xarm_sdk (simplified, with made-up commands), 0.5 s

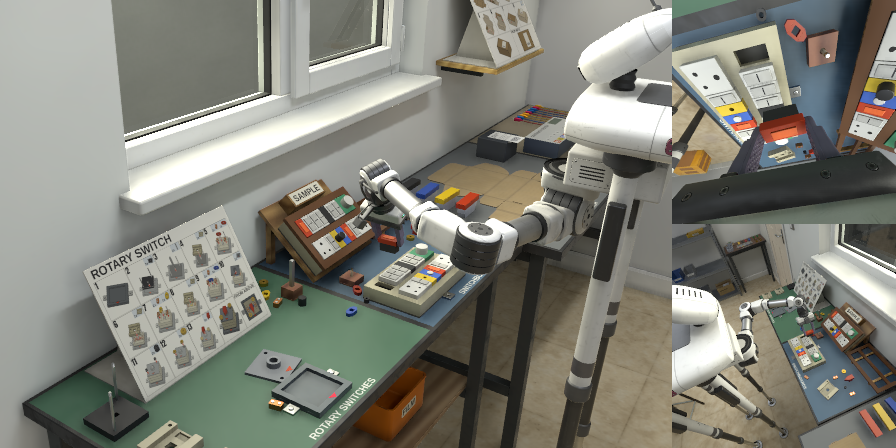R 654 78 145, -1 -41 -91, 100 -6 1, 54. Base. Camera -41 1643 971, 44 -80 -42, -87 -49 3
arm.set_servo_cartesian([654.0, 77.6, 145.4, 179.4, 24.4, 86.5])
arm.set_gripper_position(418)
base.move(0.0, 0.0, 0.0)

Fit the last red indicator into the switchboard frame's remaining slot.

arm.set_servo_cartesian([633.3, 138.3, 113.8, 180.1, 28.6, 86.9])
arm.set_gripper_position(344)
